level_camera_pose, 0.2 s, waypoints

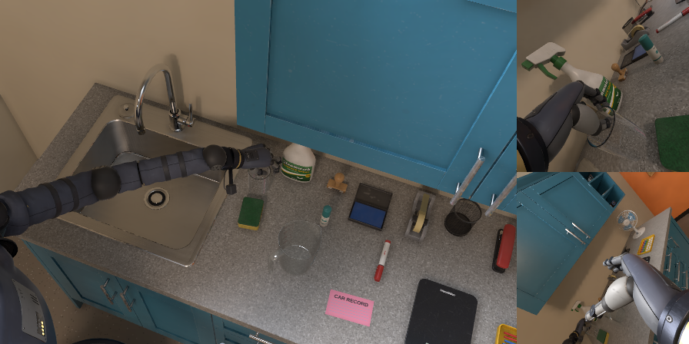R 11 1052 260, 12 3 99, 99 -2 -12, 96, tips 15 -12 123, 21 106 124, 4 106 125, -13 107 122, -28 104 102. L 63 1420 908, 33 92 22, -91 38 -18, 18, tips 15 -30 124, 24 -62 125, 7 -64 125, -10 -40 66, -22 -39 60. Camera 2413, 2 84 54, 100 -2 0
R503763315512503599599498488096t500500500i500500500m500500500r500500500l500500500 L516855477533592522409538482018t500500500i500500500m500500500r500500500l500500500

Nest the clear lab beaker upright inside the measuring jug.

L516855477533592522409538482011t500498500i500505500m500505500l501500499
